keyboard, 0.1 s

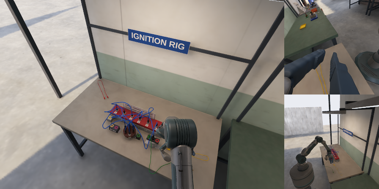R 316 973 401, 69 60 -40, -71 47 -52, 20. Base. Camera 1179, 1 71 70, 100 -2 0

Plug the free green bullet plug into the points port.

> d4 f9 s1 k3 q2
